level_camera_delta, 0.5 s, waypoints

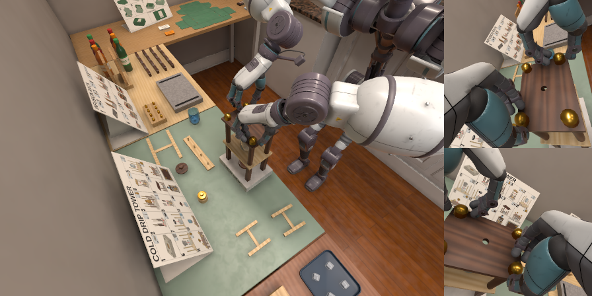R 70 530 570, 0 100 1, -93 0 -37, 32, tips 21 32 153, 33 85 154, 9 85 154. L 79 530 410, 1 100 0, 88 -1 -48, 33, tips 21 -31 153, 34 -84 155, 9 -85 154. Base. Camera 861, -3 82 58, 100 4 0

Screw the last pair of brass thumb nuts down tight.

R501501501499420499499t500500500i500499500m500499501 L500500501500420500501t500501500i500500500m500500500 B500500500
